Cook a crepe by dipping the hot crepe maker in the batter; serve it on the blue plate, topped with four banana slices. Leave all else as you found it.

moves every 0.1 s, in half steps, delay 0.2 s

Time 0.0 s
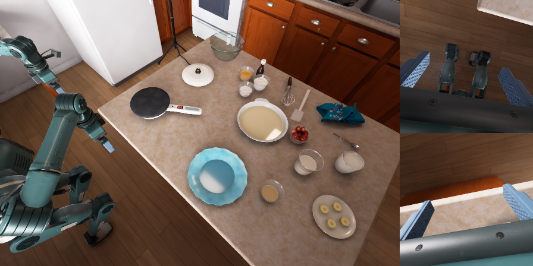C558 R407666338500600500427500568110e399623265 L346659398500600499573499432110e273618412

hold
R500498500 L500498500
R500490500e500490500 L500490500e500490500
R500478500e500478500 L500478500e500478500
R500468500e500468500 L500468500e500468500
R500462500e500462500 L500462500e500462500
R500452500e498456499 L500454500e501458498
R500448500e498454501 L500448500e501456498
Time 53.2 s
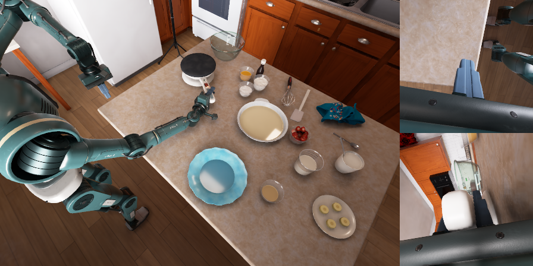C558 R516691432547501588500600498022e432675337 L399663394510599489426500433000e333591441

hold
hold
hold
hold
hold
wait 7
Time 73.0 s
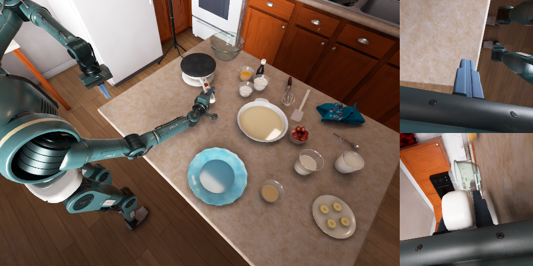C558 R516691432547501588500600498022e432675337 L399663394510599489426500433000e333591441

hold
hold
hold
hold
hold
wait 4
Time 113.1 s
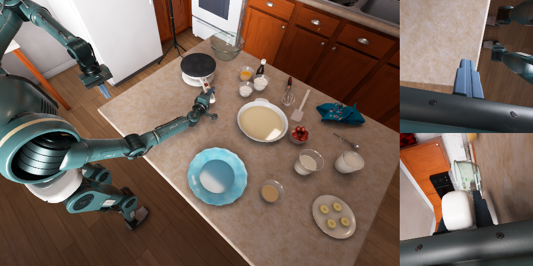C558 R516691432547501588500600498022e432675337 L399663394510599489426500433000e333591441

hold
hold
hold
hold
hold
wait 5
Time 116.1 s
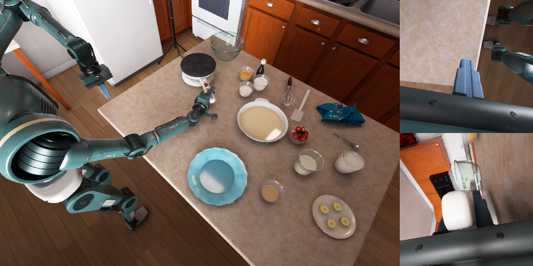C558 R516691432547501588500600498022e432675337 L399663394510599489426500433000e333591441

hold
R499488498
R499476498
R501452498505498503500
R503434497511500507500
R511430490522502520500e510502484
R519442484530506535500e503500495
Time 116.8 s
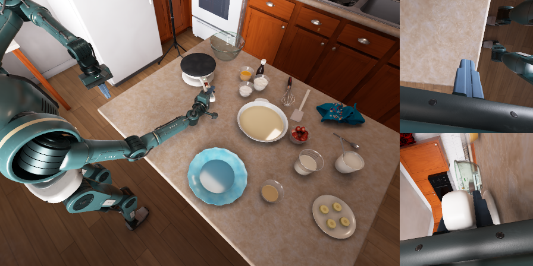C558 R516688431547503588500600496022e433676335 L399663395510599489426500433000e333591441

R529454477535508547500e498498506
R534466474540510554500e492496514
R536474472541512556500e493494519
R536476472541512556500e492492523
R532478473543510557500e491492525
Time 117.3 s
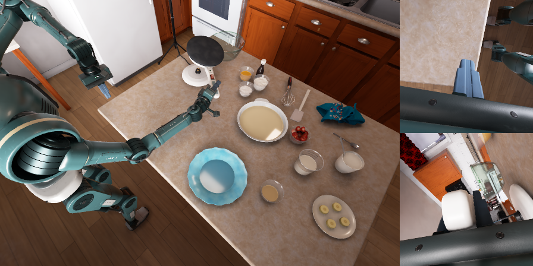C558 R522676427552501585471594517022e435675333 L399663394510599489426500433000e333591441

R529478475545510555500e490490524
R527480476546512552500e489490526
R523482475547510550500
R523484477547510548500
R523484477548512546500
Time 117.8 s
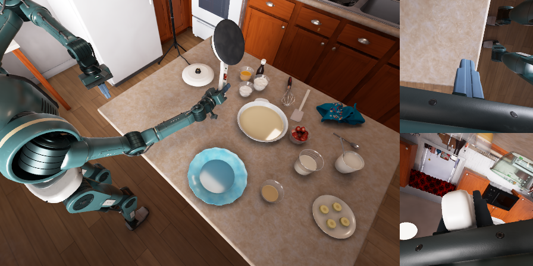C558 R532672421562502578435558550022e432673340 L399663394510599489426500433000e333591441

R520486480546512545500
R518488480547510543500
R513488481549510540500
R511490480550512538500
R511492482550512536500
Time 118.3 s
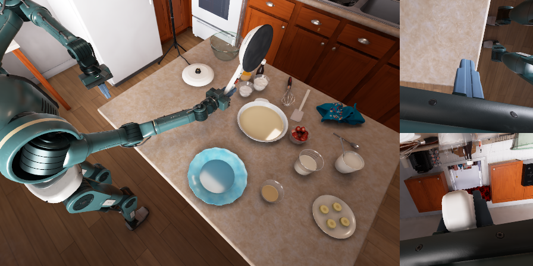C558 R538671416570504571429501570022e430668348 L399663394510599489426500433000e333591441

R510492484551512534500
R508494484549512534500
R504496485549512534500
R504496485550512530500
R502498486551514526500
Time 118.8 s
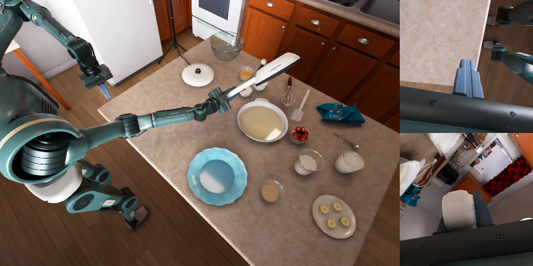C558 R542671411578504562450443566022e427662356 L399663394510599489426500433000e333591441

R499500487548512523500
R497502489548512521500
R495502488547512519500
R495504488546512520500
R496502491541510519500
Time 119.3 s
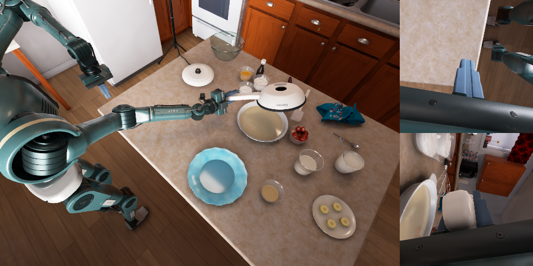C558 R543673408585504553483407534022e425656361 L399663394510599489426500433000e333591441

R496500493532508511500
R496498493518506501500
R496496493509504498500
hold
R497490497500500494500
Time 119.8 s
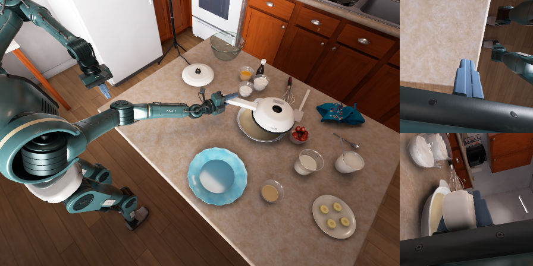C558 R542676407589505545505400500022e423654364 L399663394510599489426500433000e333591441

R499490496
hold
hold
hold
Re496516491
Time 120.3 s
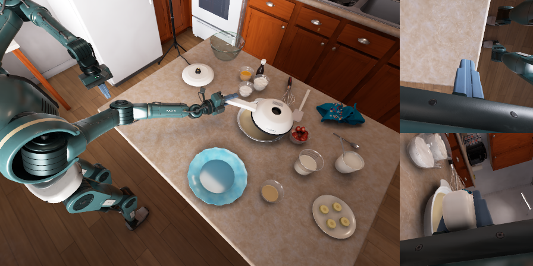C558 R542676406589505545507400497022e423653364 L399663394510599489426500433000e333591441

R499490496e494526484
Re495532478
R497490497e493532478
R490496499e491528481
R481504501e483526485
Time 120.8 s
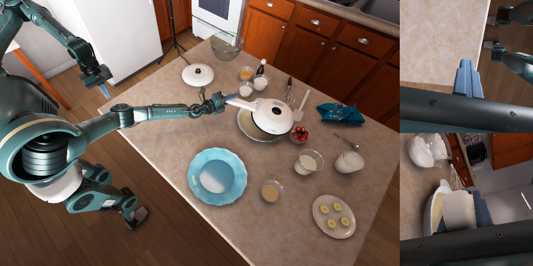C558 R542676406589505545507400497022e423656362 L399663394510599489426500433000e333591441

R470514503e475532483
R468522504e478540475
R477528502e490542466
R488530499e503536466
R495524497e505516481
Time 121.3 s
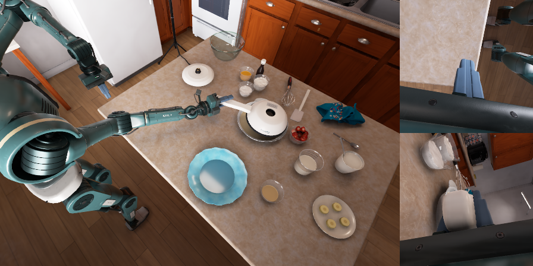C558 R536682408590505544507400497022e419663358 L399663394510599489426500433000e333592441

R497514495496498491500e502498501
R499504496e500492508
R501502498e503494505
Re499494504
Re499496502
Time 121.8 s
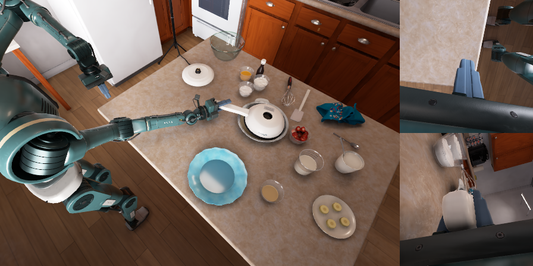C558 R536689408589504545506400498022e420667354 L399663394510599489426500433000e333592441

R499494498e497498503
Re497498503
Re498498501
Re498498501
Re498498501
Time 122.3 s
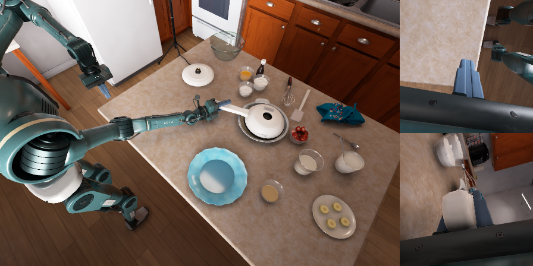C558 R536689408589504545506400498022e420666355 L399663394510599489426500433000e333592441

Re498498501
R499494498
R499498498
R499502498
R501506498
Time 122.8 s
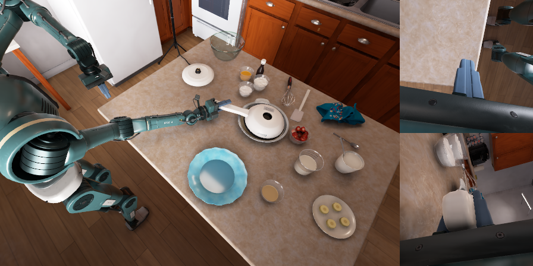C558 R536689408589504545506400498022e420666355 L399663394510599489426500433000e333591441

R501508498
R501508498
R501508498
R499508498
R499510498
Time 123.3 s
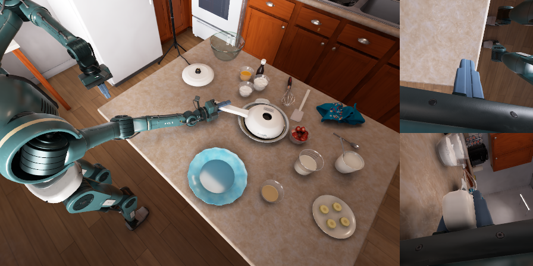C558 R536691408589503545505400498022e421665355 L399663394510599489426500433000e333591441

hold
hold
hold
hold
hold
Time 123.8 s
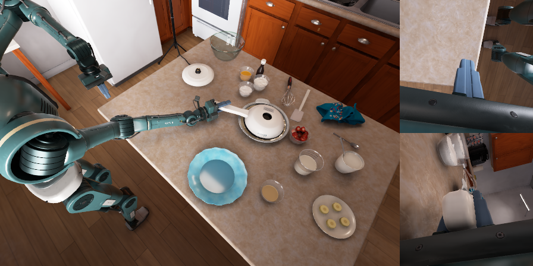C558 R536691408589504545505400499022e422665355 L399663394510599489426500433000e333591441

hold
hold
hold
R499508498
hold
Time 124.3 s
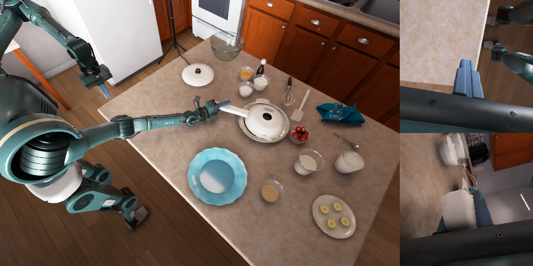C558 R536691408589504545505400499022e422665355 L399663394510599489426500433000e333592441

hold
hold
hold
hold
hold
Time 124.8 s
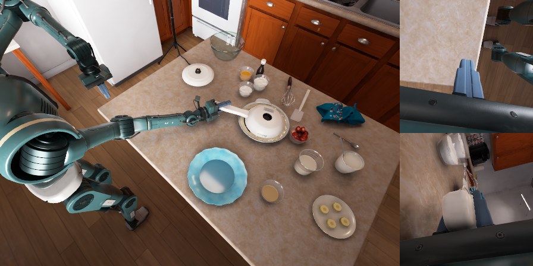C558 R536691408589504545504400499022e422665355 L399663394510599489426500433000e333591441

hold
hold
hold
hold
hold
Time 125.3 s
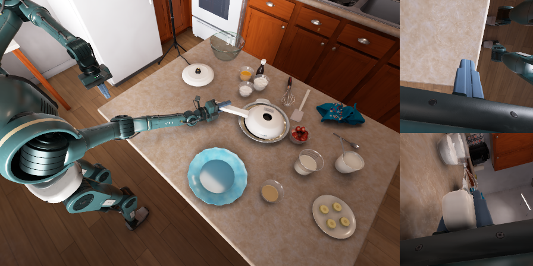C558 R536691408589505545505400499022e422665355 L399663394510599489426500433000e333591441

hold
hold
hold
hold
hold
